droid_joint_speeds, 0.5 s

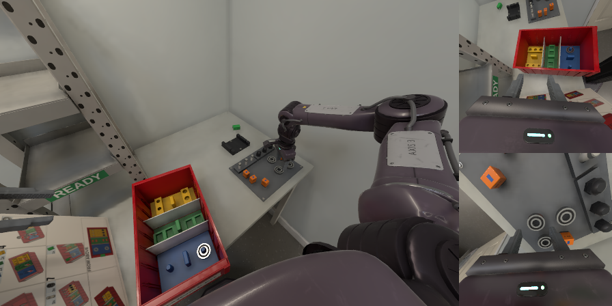R joints 106 62 -131 80 -68 7 -149, 481 -476 68, -3 -9 -100, 97 -23 0, 57. L joints 98 88 -72 119 -77 35 -137, 422 259 336, 22 -60 -77, -97 -7 -23, 50. Torso joints 788. Base. Head -24 45. Camera 128 -33 645, 64 -29 -71, -41 -91 0

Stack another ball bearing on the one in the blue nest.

[-0.34, -0.06, 0.16, -0.15, 0.14, -0.05, -0.03, 0.84, 0.00, 0.00, 0.00, 0.00, 0.00, 0.00, 0.00, 0.55, 0.000, 0.000, 0.000, 0.000, 0.00, 0.00]
